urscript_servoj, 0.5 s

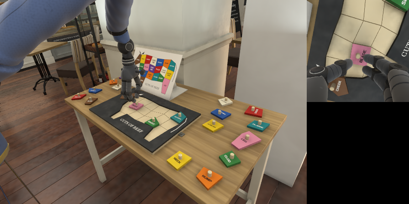R joints 6 120 -27 123 -59 16 -27, 434 -672 67, -5 0 -100, -82 57 4, 23, tips 0 -23 176, 15 22 178, -15 22 178. Torso joints 563. Base. Camera -459 -751 529, 87 -2 -49, -8 -99 -10
servoj([0.0990, 2.1021, -0.4722, 2.1419, -1.0354, 0.2830, -0.4787])
rq_move(217)
set_thumb([0.000, -0.023, 0.176])
set_index([0.015, 0.022, 0.178])
set_middle([-0.015, 0.022, 0.178])
set_torso([0.563])
set_base([0.000, 0.000, 0.0000])

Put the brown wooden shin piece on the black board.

servoj([-0.0946, 2.1239, -0.1663, 2.2248, -1.0517, 0.2925, -0.4764])
rq_move(216)
set_base([0.000, 0.000, -0.0002])
